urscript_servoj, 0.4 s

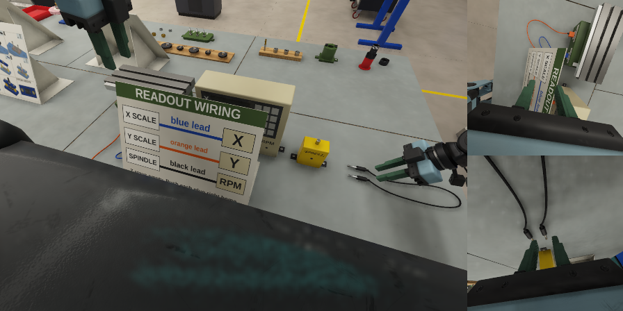R joints 54 43 -41 70 89 -85 -77, 513 -311 62, 1 55 -84, -100 2 0, 28. L joints 137 60 -110 105 -75 105 -49, 395 374 368, 1 16 -99, 100 0 1, 40. Torso joints 518. Base. Head 17 54. Camera 80 22 573, 57 18 -80, 30 -95 0
servoj([0.9379, 0.7519, -0.7175, 1.2142, 1.5450, -1.4859, -1.3450]) # right
rq_move(190) # right
servoj([2.3895, 1.0541, -1.9224, 1.8348, -1.3082, 1.8379, -0.8472]) # left
rq_move(163) # left
set_torso([0.518])
set_base([0.000, 0.000, 0.0000])
set_head([0.3054, 0.9341])

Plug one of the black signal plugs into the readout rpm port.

servoj([0.9033, 0.6829, -0.7400, 1.1537, 1.5036, -1.4204, -1.3878]) # right
